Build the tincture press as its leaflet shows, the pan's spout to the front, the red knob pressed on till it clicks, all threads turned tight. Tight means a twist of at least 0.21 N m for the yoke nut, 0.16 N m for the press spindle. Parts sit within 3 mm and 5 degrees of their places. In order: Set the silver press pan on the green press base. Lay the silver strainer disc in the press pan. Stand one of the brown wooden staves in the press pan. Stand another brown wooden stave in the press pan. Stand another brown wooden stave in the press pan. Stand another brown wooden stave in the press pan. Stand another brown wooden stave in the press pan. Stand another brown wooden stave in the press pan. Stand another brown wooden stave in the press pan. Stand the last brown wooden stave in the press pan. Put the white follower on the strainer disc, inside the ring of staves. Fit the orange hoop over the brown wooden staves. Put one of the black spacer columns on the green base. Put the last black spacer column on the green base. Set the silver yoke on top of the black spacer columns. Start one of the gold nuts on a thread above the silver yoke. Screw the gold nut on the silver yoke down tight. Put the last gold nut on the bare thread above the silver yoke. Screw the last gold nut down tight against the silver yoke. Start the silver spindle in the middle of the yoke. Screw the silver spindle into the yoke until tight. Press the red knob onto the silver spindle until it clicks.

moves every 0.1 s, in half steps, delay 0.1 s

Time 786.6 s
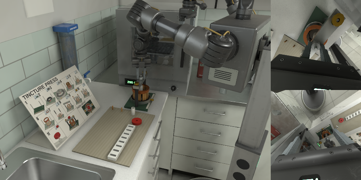C527 R568573546500600500440500420110e607495597 L509647565500600500600500499028e506543512

L499500498500624500500e500502500
L499500498500624500500e497504499
L499500498500622500500e500498500
L500500500500622500500e500500500
L500500500500622500500
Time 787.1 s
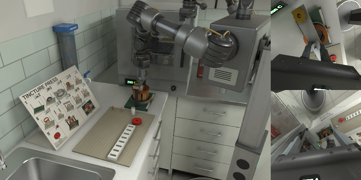C527 R568573546500600500440500420110e607495597 L509647565500600500540500409028e506544512

L500500500500614500500
L500500500500576500500
L500500500500524500510
L500500500500460500509
L500500500500410500500
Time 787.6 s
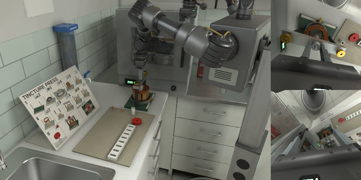C527 R568573546500600500440500420110e608495597 L509647565500600500479500402028e508542513

L499498498500382500500
L499500498500376500500
L500500500500376500500
L500500500501378502500
L500500500501378502500
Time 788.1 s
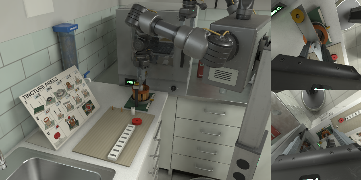C527 R568573546500600500440500420110e608495597 L509647565500600500564500423037e503548511

L502500499500376500500
L502500499500376500500
L500500500500378500500e492522495
L500500500500378500500e498512501
L500500500500376500500e501504502
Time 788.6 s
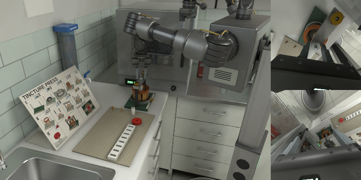C527 R568573546500600500440500420110e608495597 L509647565500600500599500516037e501555509

L502500499500378500500e500500500
L500500500500376500500e503496503
L500500500500378500500e500498500
L500500500500378500500e500500500
L502500499500378500500e501502502
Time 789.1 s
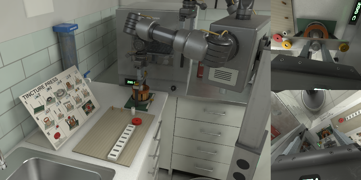C527 R568573546500600500440500420110e607495597 L509647565500600500525500597037e500555509

L500500500500378500500e500500500
L501498502500378500500e500502500
L500500500500376500500e499498498
L500500500500376500500e500500500
L500498500500376500500e500498500
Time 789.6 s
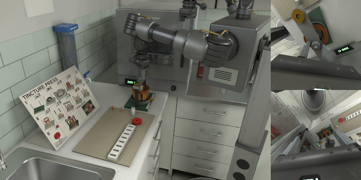C527 R568573546500600500440500420110e608495597 L509647565500600500437500578037e500556509

L500500500500378500500e500502500
L500502500500384500500e499498498
L500500500500424500500
L502498499500468500500
L502500499
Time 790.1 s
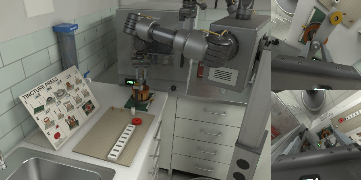C527 R568573546500600500440500420110e608495597 L509647565500600500400500494037e500555509

L500500500500500500483
hold
hold
hold
hold
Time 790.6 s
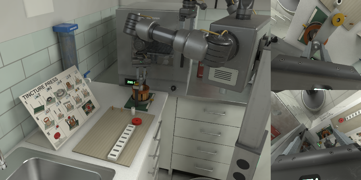C527 R568573546500600500440500420110e607495597 L509647565500600500400500491028e500555509

hold
L500500500500546500500
L500500500500590500500e508474504
L500500500500616500500
L500500500500618500500
L500500500500620500500
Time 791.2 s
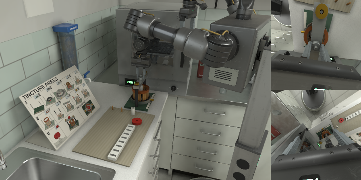C527 R568573546500600500440500420110e607495597 L509647565500600500412500548028e502552510

L500500500500618500500
L500500500500620500490e517470511
L500500500500618500500
L500500500500620500500e511482507
L500500500500618500500
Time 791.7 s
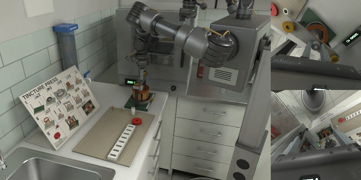C527 R568573546500600500440500420110e607495597 L509647565500600500494500600028e505545511

L500500500500620500500e503496501
L500500500500618500500e500502500
L500500500500618500500e500502500
L500500500501620502500e500500500
L500500500501620502500e500498500
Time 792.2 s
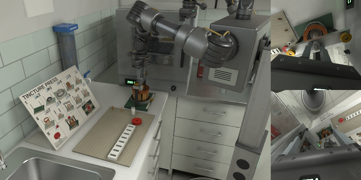C527 R568573546500600500440500420110e608495597 L509647565500600500581500558028e506544512

L500500500500620500500e500500500
L500500500500622500500e497504499
L500500500500616500500
L499502498500578500500
hold
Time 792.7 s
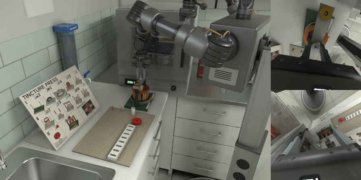C527 R568573546500600500440500420110e607495597 L509647565500600500593500463029e506544512

L499502498
hold
hold
L499502498500502500516
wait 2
L500500500
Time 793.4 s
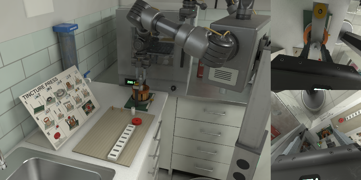C527 R568573546500600500440500420110e607495597 L509647565500600500591500460042e506543512

L501486502
L503464501
L499440498500500500528
L498428494
L491438480
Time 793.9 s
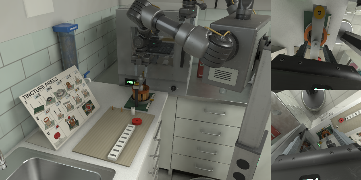C527 R568573546500600500440500420110e607495597 L509641565500600500591500459058e506539511

L484460461
L474484439
L470500428
L470508422
L473512420
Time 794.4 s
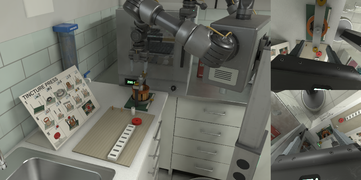C527 R568573546500600500440500420110e607495597 L505632555500600500591500459072e502532500

L481514420e460512431
L486516420e459520428
L489524423
L491536427
L496550431e472536453
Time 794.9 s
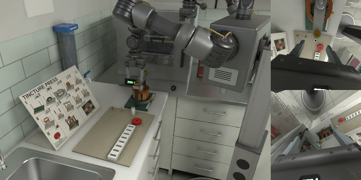C527 R568573546500600500440500420110e608495597 L500636535500600500591500459072e492534483

L500558441e469556456
L501562444e472558459
L504564445e475560460
L506564445e479562459
L508564446e481566458
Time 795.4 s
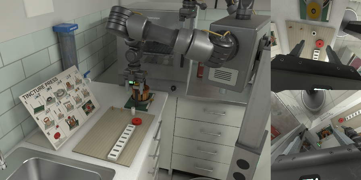C527 R568573546500600500440500420110e608495597 L499650520500600500591500459072e485546471

L509564448e483566459
L510564452e487574458
Re500498500 L510568456
L507570461
L505560473
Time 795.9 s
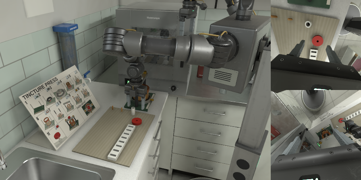C527 R568573546500600500440500420110e608495596 L501667507500600500591500459072e482563461

L507550483
L504530492
L501512497
hold
hold
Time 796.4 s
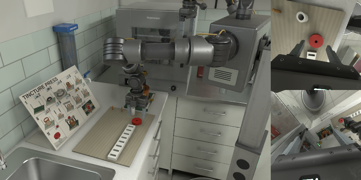C527 R568573546500600500440500420110e608495597 L502677503500600500591500459072e481571459

L503522501
L503542501
L503550501
L500538500
L500522500
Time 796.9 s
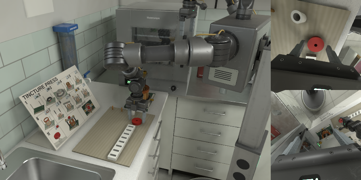C527 R568573546500600500440500420110e608495597 L503684504500600500591500459072e482576460

hold
hold
hold
L500500500500500500460
L500500500500500500460
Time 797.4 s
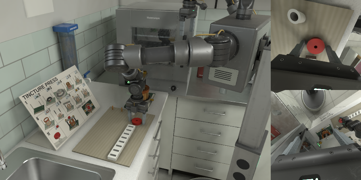C527 R568573546500600500440500420110e608495597 L503686503500600500591500459072e482578461

L500500500500500500460
L500500500500500500460
L502500499500500500490
L502500499500500500490
L500500500500500500490
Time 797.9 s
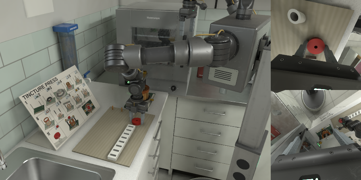C527 R568573546500600500440500420110e608495597 L503686503500600500591500459055e482578461

hold
hold
L500500500
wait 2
L501476502
L501448508
L503418525
L507404542
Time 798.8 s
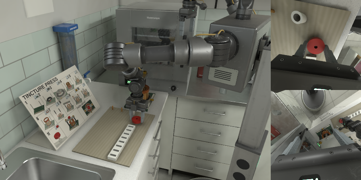C527 R568573546500600500440500420110e608495597 L502682504500600500591500459055e482575460

L508396557
L507396566498502501500e510418550
L508398569
L508400569
L508402569
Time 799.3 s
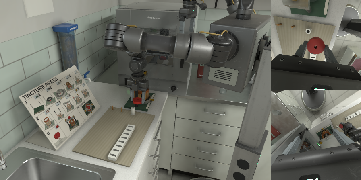C527 R568573546500600500440500420110e608495597 L504657517500600500591500458055e483557469

L508410574
L509434588
L512460602
L513478617500502500500
L512486621e549490601
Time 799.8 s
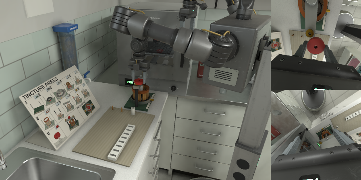C527 R568573545500600500440500420110e608495597 L506639537500600499591500459055e490545484

L512492610
L511498594
L507506568
L503510544
L501506521
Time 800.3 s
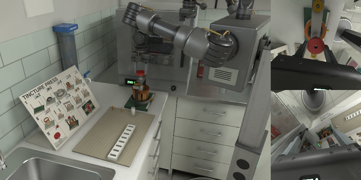C527 R568573546500600500440500420110e608495596 L509637562500600499591500458055e501545506

L500502506
hold
hold
hold
L500508500
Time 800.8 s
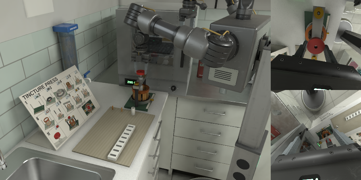C527 R568573546500600500440500420110e608495597 L509638565500600500591500458055e502546508

L500518500
L500524500
L500520500
L500512500
hold
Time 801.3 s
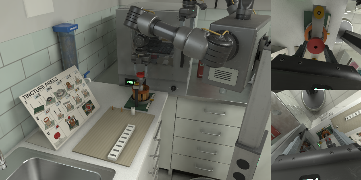C527 R568573546500600500440500420110e608495597 L509642565500600500591500458055e502548509

hold
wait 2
L500510500
L502518499
L502524499
L500526500
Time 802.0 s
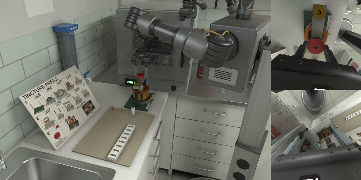C527 R568573546500600500440500420110e608495597 L509644565500600500591500458055e502550509

L500526500
hold
L500518500
L500508500
L500500500
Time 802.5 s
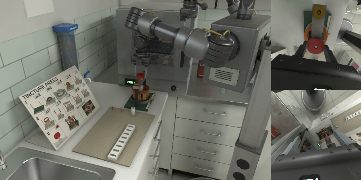C527 R569573545500600500440500420110e608495597 L509644565499600500591500458055e502550509

L500494500
L500492500
hold
hold
L500496500500500500517
L500498500
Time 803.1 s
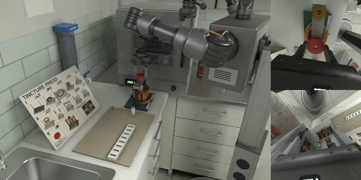C527 R568573546500600500440500420110e608495597 L509644565500600500591500458055e502550509

L500500500
L502496499
L501478497
L498452494
L489442476
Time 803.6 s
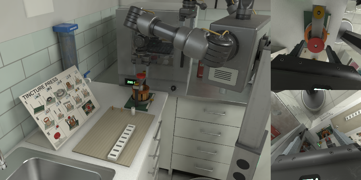C527 R568573546500600500440500420110e608495597 L509641565500600500591500458072e502549509

L481448454
L468460424
L456472401
L449480389
L449482389
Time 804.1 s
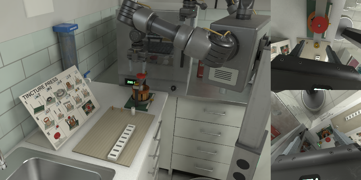C527 R568573546500600500440500420110e608495597 L502630549499600500591501458072e495540495

L455482399
L465484415e480484416
L473488437e488488436
L482492457e495488457
L490496478e497498480
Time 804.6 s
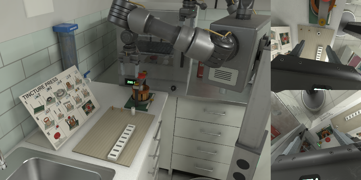C527 R568573545500600500440500420110e608494597 L493627528500600500591500458072e488537471

Le499498492
hold
hold
hold
hold
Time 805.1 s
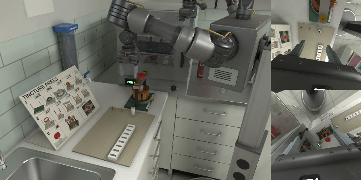C527 R568573546500600500440500420110e608495597 L492626526500600500591500458072e488536469

hold
hold
hold
hold
hold
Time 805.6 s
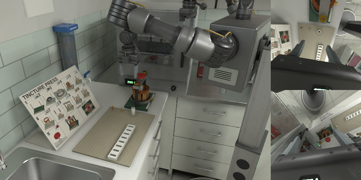C527 R568573546500600500440500420110e608495597 L492626526500600500591500458072e488536469

hold
hold
hold
hold
hold
